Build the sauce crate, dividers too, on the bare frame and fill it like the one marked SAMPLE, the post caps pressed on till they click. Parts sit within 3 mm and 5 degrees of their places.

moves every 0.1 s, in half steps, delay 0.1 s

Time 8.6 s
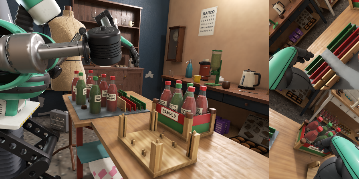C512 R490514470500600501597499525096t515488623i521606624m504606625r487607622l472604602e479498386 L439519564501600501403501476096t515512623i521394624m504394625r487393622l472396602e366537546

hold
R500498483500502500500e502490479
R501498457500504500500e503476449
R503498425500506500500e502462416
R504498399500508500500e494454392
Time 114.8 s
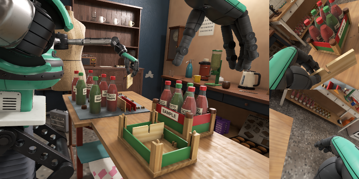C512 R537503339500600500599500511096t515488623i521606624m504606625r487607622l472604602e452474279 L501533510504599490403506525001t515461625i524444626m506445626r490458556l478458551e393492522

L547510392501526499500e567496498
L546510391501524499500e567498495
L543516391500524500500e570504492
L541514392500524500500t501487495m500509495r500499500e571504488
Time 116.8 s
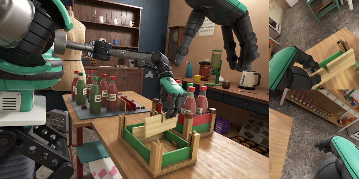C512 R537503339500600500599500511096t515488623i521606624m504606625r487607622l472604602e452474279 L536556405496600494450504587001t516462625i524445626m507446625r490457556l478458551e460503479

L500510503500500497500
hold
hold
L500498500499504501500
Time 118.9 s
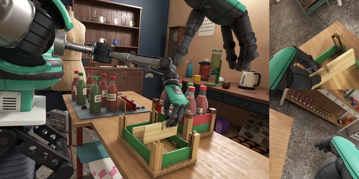C512 R537503339500600500599500511096t515488623i521606624m504606625r487607622l472604602e452474279 L537561404485599505457489590001t516462625i524445626m507446625r490457556l478458551e465503464

L509516489521500516500
L510516493515500513500
L506518497507500510500
L501518501503500506500
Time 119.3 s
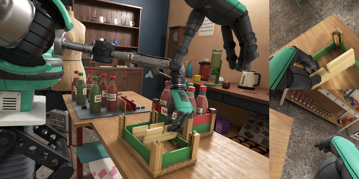C512 R537503339500600500599500511096t515488623i521606624m504606625r487607622l472604602e452474279 L539565403474595517459473587001t516462625i524445626m507446625r490457556l478458551e467503446

L497514500
hold
hold
hold
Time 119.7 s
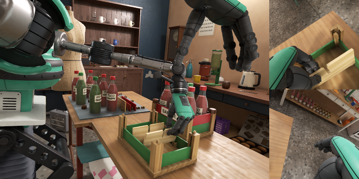C512 R537503339500600500599500511096t515488623i521606624m504606625r487607622l472604602e452474279 L538567403473595518459472587001t516462625i524445626m507446625r490457556l478458551e467504444

L500490500
L500480500
L500472500
L500472500
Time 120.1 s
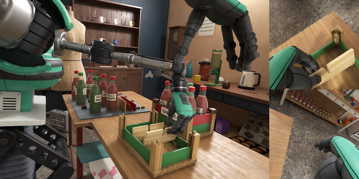C512 R537503339500600500599500511096t515488623i521606624m504606625r487607622l472604602e452474279 L538565403473595518459472587001t516462625i524445626m507446625r490457556l478458551e467502446

L499474501
L499478501
L500486500
hold
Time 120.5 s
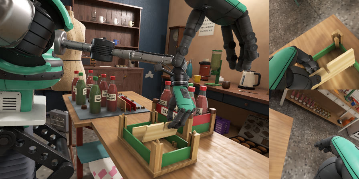C512 R537503339500600500599500511096t515488623i521606624m504606625r487607622l472604602e452474279 L538560403473595518459472587001t516462625i524445626m507446625r490457556l478458551e467501447

hold
hold
L499498501497500497500t501487496
L497496506492500494500
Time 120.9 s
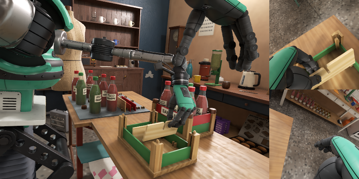C512 R537503339500600500599500511096t515488623i521606624m504606625r487607622l472604602e452474279 L538559402473595518459472587001t516462625i524445626m507446625r490457556l478458551e467501448

L496496507490500493500
L496496507490500493500
L494496505490500493500
L497494506489500491500
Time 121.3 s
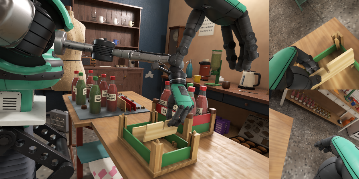C512 R537503339500600500599500511096t515488623i521606624m504606625r487607622l472604602e452474279 L538559403479597512458480589001t516462625i524445626m507446625r490457556l478458551e466502459

L497494506489500491500
L496494507490502493500
L494496505490502493500
L496496504490500493500
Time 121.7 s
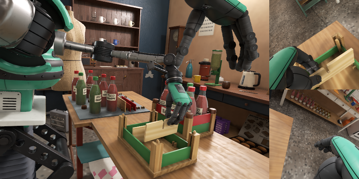C512 R537503339500600500599500511096t515488623i521606624m504606625r487607622l472604602e452474279 L537558404484599505458489590001t516462625i524445626m507446625r490457556l478458551e465503466

L496496504489500491500
L496494507489500491500
L496494507490500493500
L497496506493500496500
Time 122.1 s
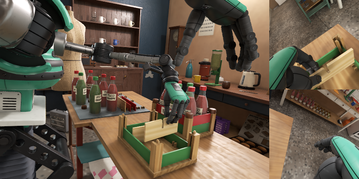C512 R537503339500600500599500511096t515488623i521606624m504606625r487607622l472604602e452474279 L537557405491600498458498591001t516462625i524445626m507446625r490457556l478458551e462506473

hold
L500500500497500500500
hold
hold
